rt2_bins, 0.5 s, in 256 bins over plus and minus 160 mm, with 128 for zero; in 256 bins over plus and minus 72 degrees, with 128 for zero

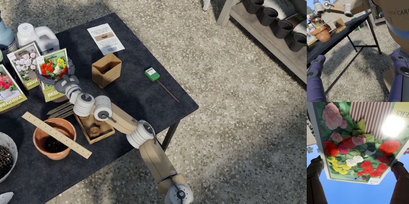R 655 -677 227, 71 -69 -12, 70 72 0, 116, tips 0 -70 146, 0 63 146. L 291 124 32, -5 -99 -15, -91 11 -40, 126, tips 0 75 146, 0 -74 147. Camera 318 94 1260, -7 -56 -82, -98 -13 17

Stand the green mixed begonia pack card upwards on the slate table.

0 92 148 133 128 128 161 50 128 128 128 128 128 128 128 128 128 128 128 128 0 128 128 128 128 128 128
